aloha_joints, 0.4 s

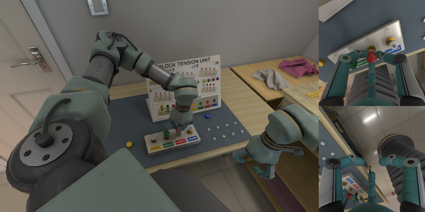R joints 89 12 -104 96 -120 91 51, 464 1 137, 0 0 -100, -99 -12 0, 36, tips 0 -26 132, 23 13 133, -23 13 133. L joints 91 55 -117 116 -124 79 18, 415 287 94, 0 0 -100, 92 -40 0, 21, tips 0 18 146, 17 -9 146, -16 -9 146. Torso joints 393. Base. Head 47 46. Camera 81 60 668, 47 50 -73, 73 -68 0
[1.590, 0.954, -2.040, 2.028, -2.162, 1.372, 0.312, 0.15, 0.000, 0.018, 0.146, 0.017, -0.009, 0.146, -0.016, -0.009, 0.146, 1.550, 0.213, -1.808, 1.680, -2.099, 1.589, 0.888, 0.26, 0.000, -0.026, 0.132, 0.023, 0.013, 0.133, -0.023, 0.013, 0.133, 0.393, 0.000, 0.000, 0.000, 0.819, 0.811]

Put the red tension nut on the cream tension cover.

[1.714, 0.916, -2.203, 2.032, -2.087, 1.258, -0.641, 0.04, 0.000, 0.009, 0.142, 0.003, -0.002, 0.140, -0.004, -0.001, 0.140, 1.557, 0.214, -1.805, 1.683, -2.093, 1.594, 0.885, 0.26, 0.000, -0.026, 0.132, 0.023, 0.012, 0.132, -0.023, 0.013, 0.133, 0.389, 0.000, 0.000, 0.000, 0.819, 0.811]
